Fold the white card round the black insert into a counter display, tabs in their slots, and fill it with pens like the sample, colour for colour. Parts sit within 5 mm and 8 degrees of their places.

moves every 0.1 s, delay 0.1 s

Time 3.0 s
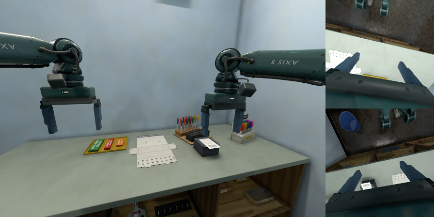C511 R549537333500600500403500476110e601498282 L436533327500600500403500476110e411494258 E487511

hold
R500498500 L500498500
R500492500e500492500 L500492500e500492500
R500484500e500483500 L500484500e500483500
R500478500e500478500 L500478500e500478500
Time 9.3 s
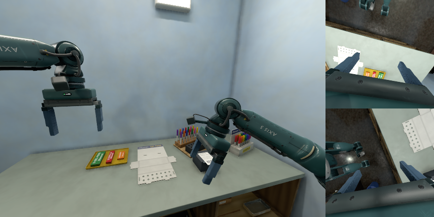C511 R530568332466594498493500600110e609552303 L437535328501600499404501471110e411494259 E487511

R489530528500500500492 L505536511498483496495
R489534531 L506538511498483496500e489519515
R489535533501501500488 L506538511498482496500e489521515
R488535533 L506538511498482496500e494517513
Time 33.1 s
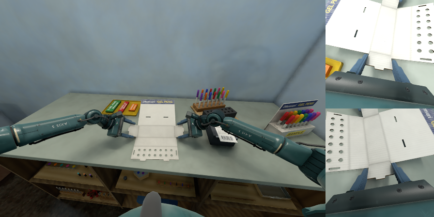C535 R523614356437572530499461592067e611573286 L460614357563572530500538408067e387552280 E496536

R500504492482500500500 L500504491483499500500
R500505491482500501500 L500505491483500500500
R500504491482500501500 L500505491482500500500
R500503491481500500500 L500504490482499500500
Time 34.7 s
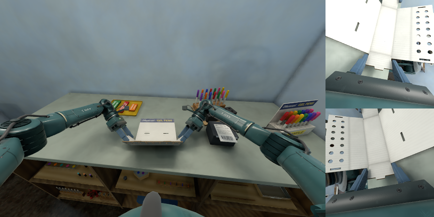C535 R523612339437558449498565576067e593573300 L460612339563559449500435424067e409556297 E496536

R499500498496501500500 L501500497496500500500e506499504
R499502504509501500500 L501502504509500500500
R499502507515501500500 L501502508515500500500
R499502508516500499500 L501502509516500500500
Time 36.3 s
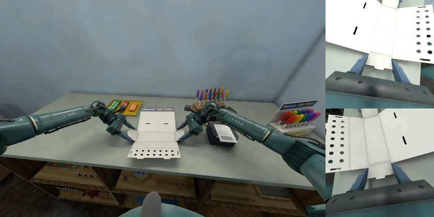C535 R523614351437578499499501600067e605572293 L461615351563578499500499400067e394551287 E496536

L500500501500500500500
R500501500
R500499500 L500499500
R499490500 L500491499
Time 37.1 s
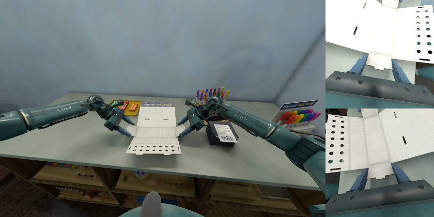C535 R523604351437578499499500600067e606569293 L461605351563578500500500400067e392547286 E496536

R518468495e515483494 L519468497500501500500
R527478493499502501500 L528478497
R534489490499502501500 L535488495500502499500
R537496489500503500500 L538495495500502499500
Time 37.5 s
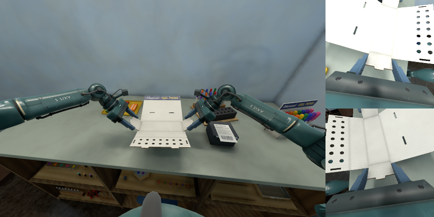C535 R532592348437578500500500600067e612563291 L470593350563578499499500400067e393540288 E496536

R537499489500503500500 L539498495500502500500
R537499490 L539500495500502500500
R538500490500502500500 L539501495500502499500e521497514
R537501489500502500500 L539500494500502499500
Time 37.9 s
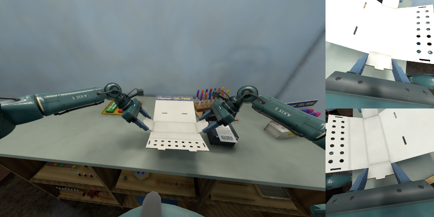C535 R549592344437578503504500600067e622559280 L487593347563578497495500400067e401539293 E496536

R536500489500502500500 L538499494500502500500
R531500491500502500500 L532500495500502500500
R524500494500502501500 L525500497
R513501497 L514500499
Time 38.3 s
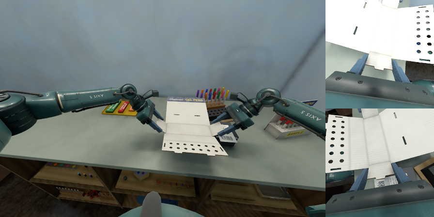C535 R564592340437578504507500600067e629555269 L502593345562578495492500400067e410538299 E496536

L505500500500500499500
L500500500
hold
R499500500 B500499501
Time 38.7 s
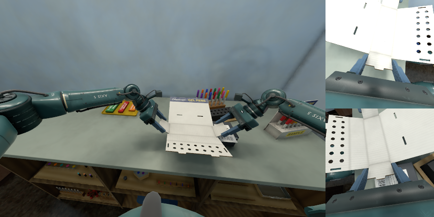C535 R566592339437578505508500600067e630554267 L504593345563578494491500400067e413539300 E496536

B500497508
B500494520
B500490535
B500486548
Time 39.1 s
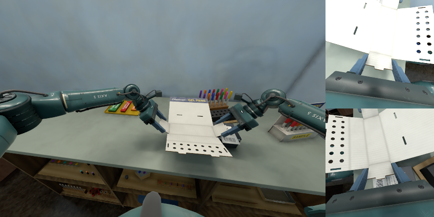C535 R566592339437578505507500600067e630554265 L504593345563578494491500400067e413539301 E496536

B499483559
B499481567
B500479572
B500479572
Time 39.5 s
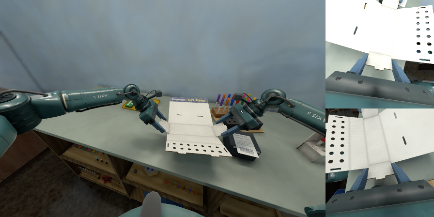C535 R566592339437578505507500600067e630554263 L504592345563578494491500400067e414539302 E496536

B500480571
B500481566
B499483558
B499487547
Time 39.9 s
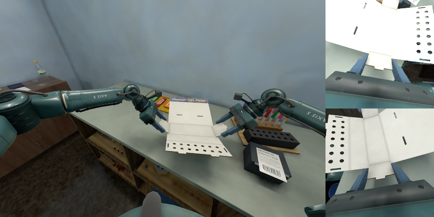C535 R566592339437578505507500600067e630554264 L504593345563577494491500400067e414539302 E496536

B500490535
B500494521
hold
hold
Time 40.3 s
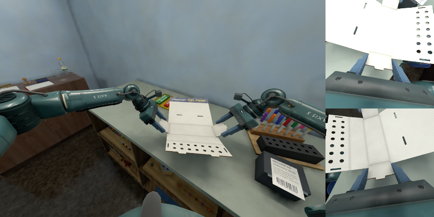C536 R566592339437578505507500600067e630554266 L504593345563578494491500400067e413539300 E496536

hold
hold
R499510501500500500500 L499510500
R498521501 L499521501
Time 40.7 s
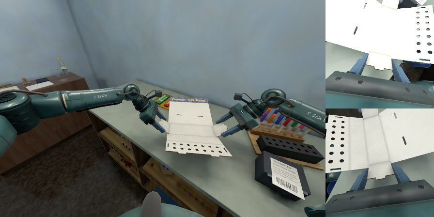C535 R566592339437578505507500600067e630554267 L504593345563578495491500400067e413539300 E496536

R499531501 L499532501
R500537500 L501536500500500500500
R501539499 L502539500
R502537499 L502537500
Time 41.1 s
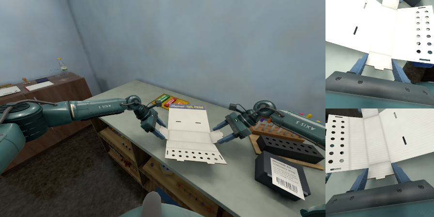C535 R566606339437578505507500600067e629557267 L504607345563578494491500400067e414545300 E496536

R501530499 L501530500
R500521499500501500510 L501522500500500500510
R500511499 L500512500
R500504500
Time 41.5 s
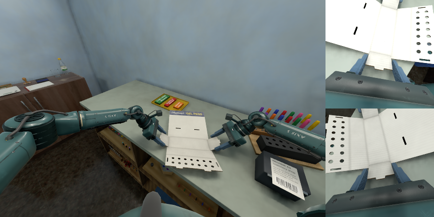C535 R566618339437577505508500600072e628561267 L504619345563577494491499400072e416553300 E496536

hold
hold
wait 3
R500499500 L499499500
hold
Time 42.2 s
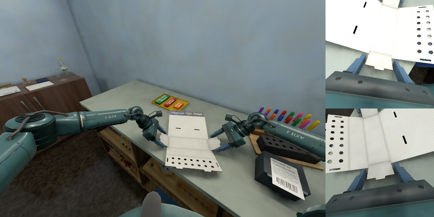C535 R566618339437577505508500600077e628561267 L504619345563578494491500400077e416554300 E496536

hold
hold
R507491499 L493491500
R515481498 L486481501
R521473498500500499500 L482473499502502502500
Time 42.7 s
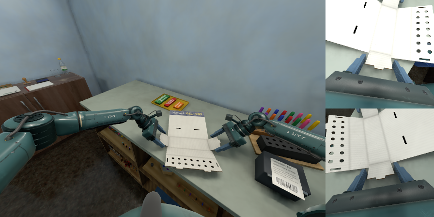C535 R567617339437577505508500600077e629561266 L503618345563578494491500400077e415553300 E496536

R524471498500500498500 L484470496503505503500e488476497
R527472497499501496500 L491473491504509505500
R532476496498502493503 L498480486506512508503
R541482495498503489500 L501487483507514509500
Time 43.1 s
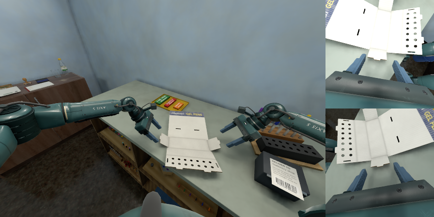C535 R578606338440580505509500600077e632554263 L497606343559580493484503401077e410545298 E496536

R550487494497504487500 L502490483507514509504
R555492493497505486500 L502492483507514509500
R556496493497505486500 L501494484507514510500
R556499493497504486500 L501496484507514510500
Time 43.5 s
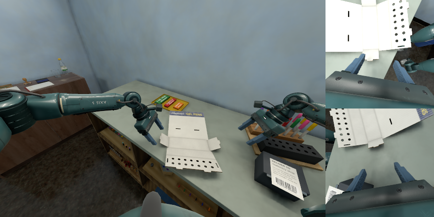C535 R598600335456589505515502599080e634548258 L497601336546589492463510408081e411537299 E496536

R556501492497504485503 L502497484507514509500
R556503492497505485500 L501498484506514509500
R556504493497505485500 L501499484507515509503
R556506493497504486500 L502499484507514509500
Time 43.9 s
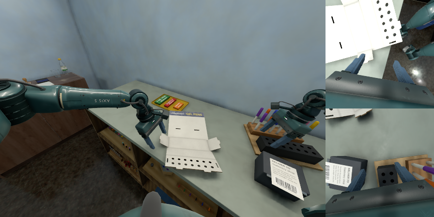C535 R623600332476597504523502597083e635545255 L498600329531595493443513419081e415530300 E496536

R553507493497504486500 L502499484507514509500
R542509493498504488500 L502500484507514509500
R530509495498503491500 L501500485507514509500e516483500
R516506498 L501500485507514510500e517484500
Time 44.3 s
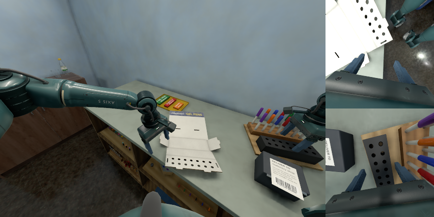C535 R645603330496600501529500596083e635545255 L498600322516599499425512435084e420525301 E496536

R505502500 L502500485507514510503e518487501
L502501485507514509500e518488501
L502502485507514509500
L502502485507514509500
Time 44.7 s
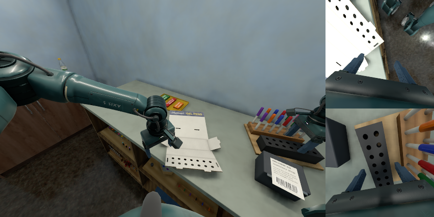C535 R649603329500600500530500595083e634546255 L499599315503600508411506454087e428518301 E496536

L502502485507514509500
L502502485507514509500
L503503486507514509503
L503504486507514509500
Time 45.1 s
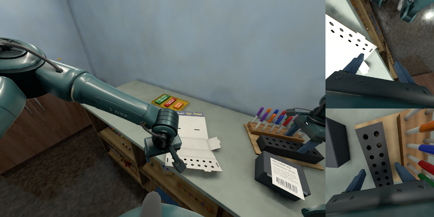C535 R649603329500600500530500595083e634546255 L500600309492598519403497474087e437513301 E496536

L503505486507514509500
L503507485507514509500
L502509485507514509500
L503511486506513509500
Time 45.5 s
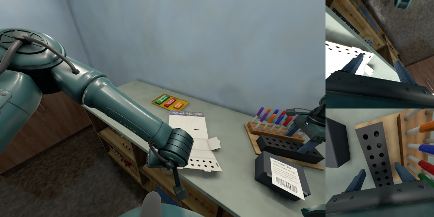C535 R649603329500600500530500595083e634546255 L501603302484593532401485494090e448511300 E496536

L503512488506512508500
L502508493504507505500
hold
hold
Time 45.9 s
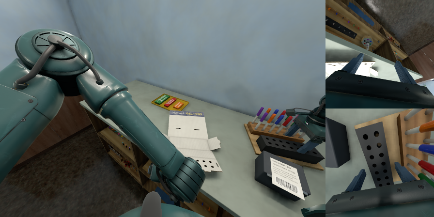C535 R649604329500600500530500595083e634546255 L502607297480588543404474509090e460512299 E496536

hold
R498506500
R496512500500499500497
R496516500
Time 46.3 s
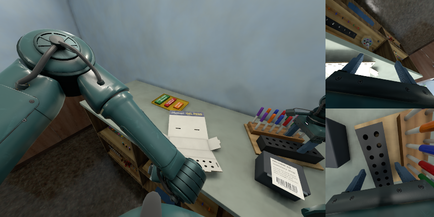C535 R649604329500600500530500595083e634546255 L502607297480588543404474509090e460512299 E496536

R498517501500500500495
R499517500500500500500
R500515500
R500509500
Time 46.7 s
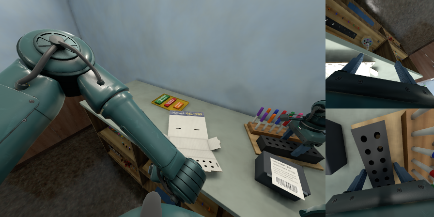C535 R648612329500600500529501596077e634547256 L502607297480588543404474509090e460512299 E496536

hold
hold
R500499500500500500487
hold
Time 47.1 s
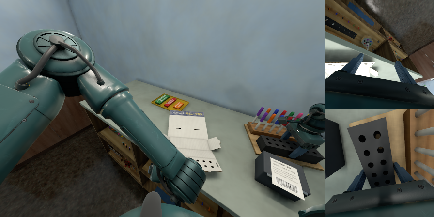C535 R648614329500600500529501596077e634548256 L502607297480588543404474509090e460512299 E496536

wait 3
R500500500500500500497
hold
hold
R500489500
R498478500
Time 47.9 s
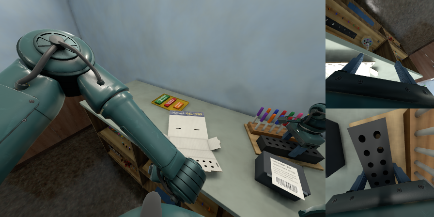C535 R648614329500600499529501596067e634548256 L502607297480588543404474509090e460512299 E496536

R493470501
R486469501500499500500
R477470503
R469472504500498500500
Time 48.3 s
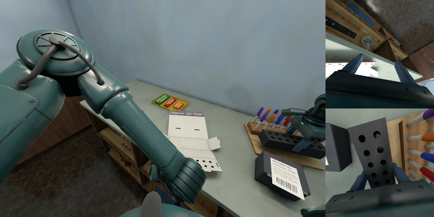C535 R645602329500600500529500596067e635545255 L502607297480588543404474509090e460512299 E496536

R460476505
R454481505500498501500
R450486506499497501500
R449491507499497501500e496506516
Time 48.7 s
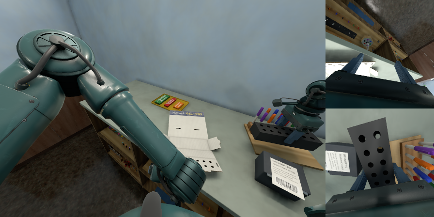C535 R628592331500600500526500596067e634545256 L502607297480588543404474509090e460512299 E496536

R448496507500497500500
R448499506500497500500
R448501506500497501500
R448500507500497501500
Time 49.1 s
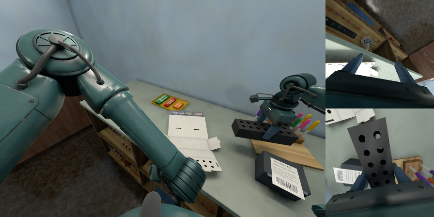C535 R606589334501600500522500598067e632549264 L502607297480588543404474509090e460511299 E496536

R449500506499497500500
R449501506500497500500
R448501507500498500500e481505531
R448501506500498500500e480499531
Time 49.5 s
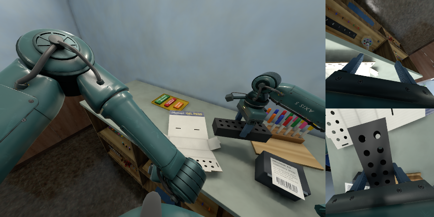C535 R583589336500600500518500598067e625554277 L502607297480588543404474509090e460511299 E496536

R449502506500497501500e479495530
R450507506500497501500e476500529
R451513506500498500500
R452519506500497500500
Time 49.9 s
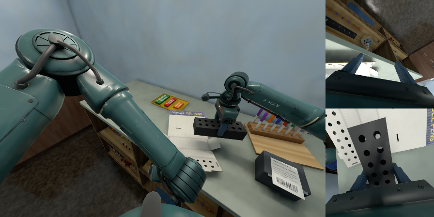C535 R561590339500600500514500599067e615554290 L502607297480588543404474509090e460511299 E496536

R456525506
R462529505500498500500
R471527504
R479522502501499501500
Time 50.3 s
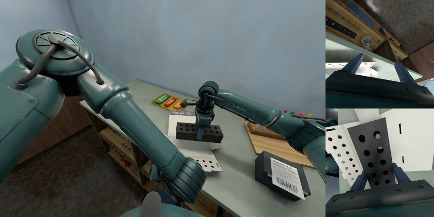C535 R541601341500600499511501599067e603560300 L502607297480588543404474509090e460511299 E496536

R489512501
hold
R500500500
hold
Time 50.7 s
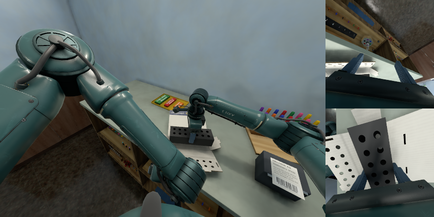C535 R535607342499600500510500600067e599562302 L502607297480588543404474509090e460511299 E496536

R500501500
R500506500500499499500
R500512499
R500514499
R500514500
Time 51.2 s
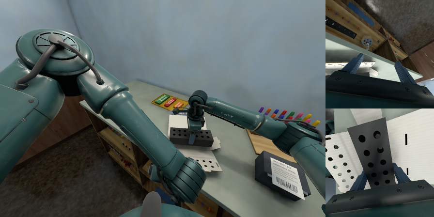C535 R535609342500600500509500600067e599564301 L502607297480588543404474509090e460511299 E496536

R500513500
R500511500500500500510
R500506500500500500508
hold
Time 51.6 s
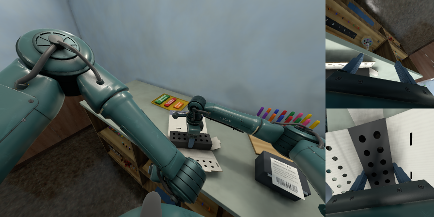C535 R535615342500600500509500600073e599566301 L502607297480588543404474509090e460511299 E496536

hold
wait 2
R500489500 L499507505
R500478501499500501494 L498514510
R499477503496501504500 L497516512e495514507
